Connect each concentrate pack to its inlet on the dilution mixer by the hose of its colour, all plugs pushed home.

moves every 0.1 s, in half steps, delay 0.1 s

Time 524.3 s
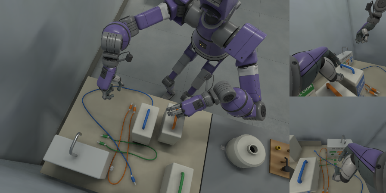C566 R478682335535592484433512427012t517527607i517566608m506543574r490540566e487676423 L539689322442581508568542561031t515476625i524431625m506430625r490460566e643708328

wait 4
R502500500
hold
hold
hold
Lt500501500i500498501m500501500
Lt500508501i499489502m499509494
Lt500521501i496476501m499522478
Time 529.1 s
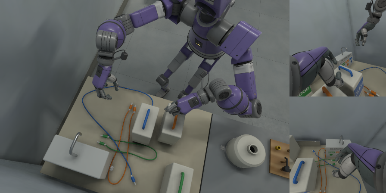C566 R472681336535592484434512426031t515524624i524570625m506570625r490540566e479675425 L533689324442581508566542562012t517474606i518436606m506457574r490460565e636707332

Lt500501501i499496501r500500501 B510475508
B511473508
B511471508
B512469509
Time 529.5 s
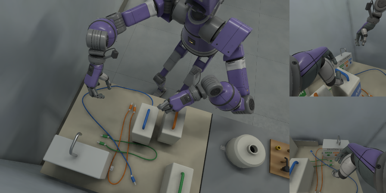C566 R463681338535592485436512424031t515524624i524570625m506570625r490540566e468675427 L524689327442581506565542563015t517475606i517432607m506456574r490460566e628707337

B513468510
B515466511
B515464511
B515462512
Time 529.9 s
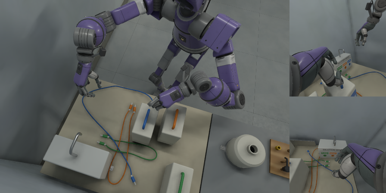C566 R452681339536592486438512423031t515524624i524570625m506570625r490540566e454675428 L514689330442581504563542565016t517475607i517432607m506456574r490460566e617707343

B516461512
B517460512
B517459512
B516459513
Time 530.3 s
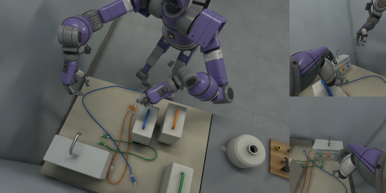C566 R439681340536592488441512420031t515524624i524570625m506570625r490540566e438675429 L501689334442581502561542567016t517475607i517432607m506456574r490460566e603707350

B517458513
B517458513
B517459512
B517459513
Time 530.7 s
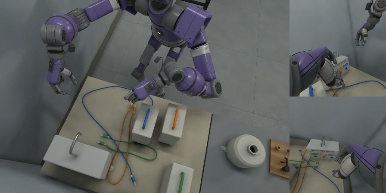C566 R425681341536592489444512418031t515524624i524570625m506570625r490540566e421675430 L487689337442581500558542570016t517475607i517432607m506456574r490460566e589707357

B516460512
B516460512
B515463511
B515464511
